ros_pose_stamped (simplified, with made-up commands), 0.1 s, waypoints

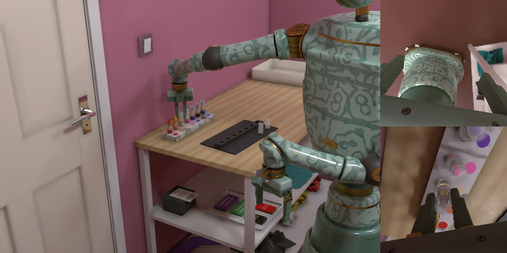R 252 -740 76, 0 0 -100, -83 56 0, 21. L 385 -4 17, 0 0 -100, 0 -100 0, 110. Base. Camera 1239 897 801, -49 -78 -38, -84 55 -4
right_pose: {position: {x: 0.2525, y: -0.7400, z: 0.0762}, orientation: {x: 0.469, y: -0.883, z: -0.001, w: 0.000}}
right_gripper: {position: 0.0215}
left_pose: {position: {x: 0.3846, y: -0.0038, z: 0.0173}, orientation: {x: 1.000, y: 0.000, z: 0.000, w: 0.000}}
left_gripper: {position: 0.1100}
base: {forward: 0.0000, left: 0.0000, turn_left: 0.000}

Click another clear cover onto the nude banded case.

right_pose: {position: {x: 0.2528, y: -0.7404, z: 0.0700}, orientation: {x: 0.469, y: -0.883, z: -0.001, w: 0.007}}
right_gripper: {position: 0.0004}
left_pose: {position: {x: 0.3850, y: -0.0040, z: 0.0176}, orientation: {x: 1.000, y: 0.000, z: 0.000, w: 0.000}}
base: {forward: 0.0001, left: -0.0002, turn_left: 0.001}
